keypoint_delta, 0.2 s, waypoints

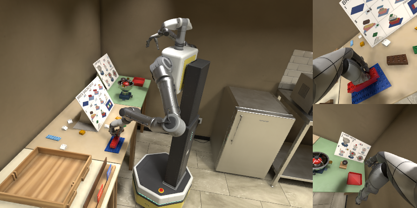R 16 480 2016, 0 100 0, -87 0 49, 104, tips 9 -10 133, 25 112 135, 7 113 135, -11 113 131. L -178 889 1127, -2 100 0, 99 2 -12, 4, tips 16 -38 134, 25 -58 134, 6 -58 133, -11 -44 72. Base. Camera 951, 5 48 88, 99 -11 0

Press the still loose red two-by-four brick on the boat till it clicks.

R498500500500499500500499500 L501504499501500499510501498t501493498i501496501m500498501r500500498 B500500500
